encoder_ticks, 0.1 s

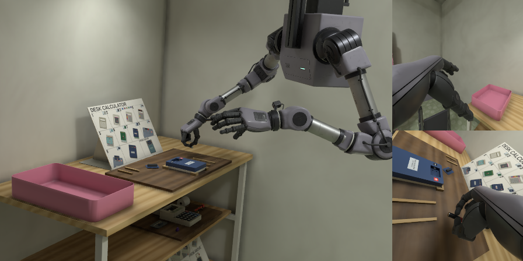R joints -35 60 94 70 -21 -16, 314 -559 851, -1 0 -100, 98 18 -1, 0, tips 15 35 108, 21 54 110, 5 44 64, -12 42 57, -27 38 52. L joints -25 20 138 14 -30 44, 436 250 1125, 61 -53 -59, -79 -33 -52, 96, tips 15 12 123, 26 -105 124, 5 -106 125, -16 -106 122, -40 -102 103. Torso joints 574. Base. Camera 955 1629 1433, -29 -93 -21, -96 28 7
1651,2735,3113,2844,1808,1861,0,15,35,108,21,54,110,5,44,64,-12,42,57,-27,38,52,1762,2276,3618,2202,1711,2553,96,15,12,123,26,-105,124,5,-106,125,-16,-106,122,-40,-102,103,574,0,0,2048

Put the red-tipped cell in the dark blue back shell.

1676,2645,3148,2525,1766,2175,0,16,41,106,21,48,107,5,45,63,-12,42,56,-27,38,52,1762,2277,3617,2202,1712,2555,96,15,12,123,26,-105,124,5,-106,125,-16,-106,122,-40,-102,103,574,0,0,2048
